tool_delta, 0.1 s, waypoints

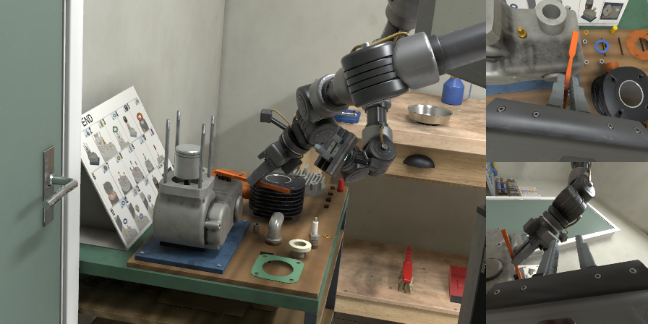R 223 507 1780, -47 -48 -74, 47 -85 26, 30. L 72 589 1715, -56 76 32, 49 1 87, 11. Base. Camera 1542, 2 31 95, 100 -8 0

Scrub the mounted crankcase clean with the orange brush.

R500500501500500500500 L485506490500500500490 B500500500
